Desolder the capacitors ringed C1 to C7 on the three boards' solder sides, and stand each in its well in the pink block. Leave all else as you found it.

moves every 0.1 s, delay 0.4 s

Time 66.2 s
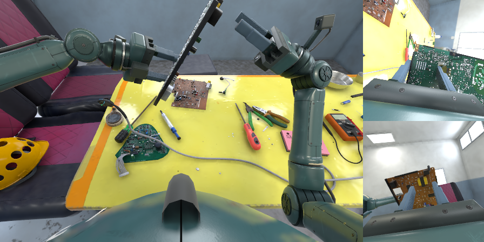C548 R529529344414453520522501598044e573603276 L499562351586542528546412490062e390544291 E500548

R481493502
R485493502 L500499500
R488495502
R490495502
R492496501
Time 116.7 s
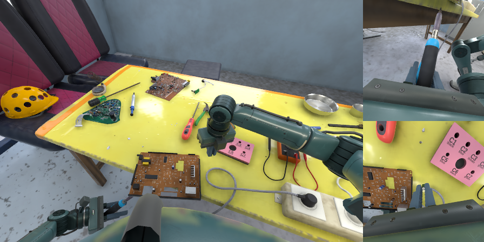C544 R533626338500600501596499527008e599573299 L446674305589534532534500406026e399600237 E490545

R547499519501498500500
R535499514501498500500
R523499509
R511500504
hold
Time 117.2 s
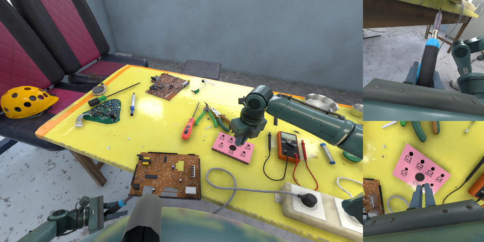C544 R561626349501600501595499532008e611566292 L446674305589534532534500406026e399600237 E490545

R500500500500499500500
hold
hold
hold
hold
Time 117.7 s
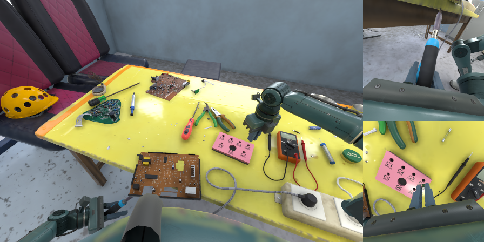C544 R569625352500600501594499533008e613564290 L446674305589534532534500406026e399600238 E490545

hold
hold
hold
hold
hold
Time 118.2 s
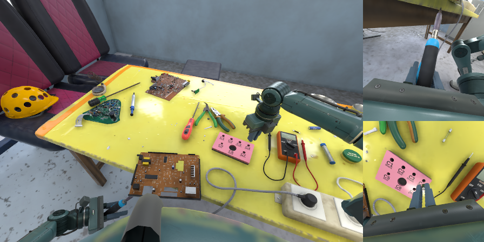C544 R569625352500600501594499534008e613564290 L446674305589534532534500406026e399600237 E490545

R500503500
R500506500
R500510500e499501501
R500513500e499501501
R500512500
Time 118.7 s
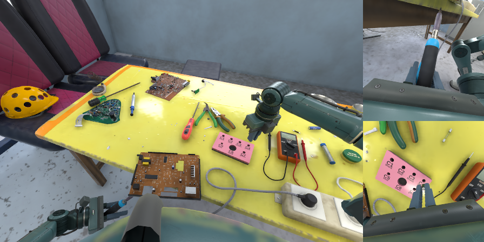C544 R569625352500600501594499534008e613564290 L446674305589534532534500406026e399600237 E490545

R501510500
R500507501
R500504500
hold
hold
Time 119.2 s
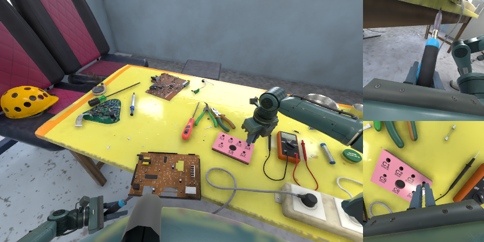C545 R569630348500600501594499534008e611565287 L445673302589534532534500406026e398598235 E490545

hold
R500501500
hold
R500502500
R500503500
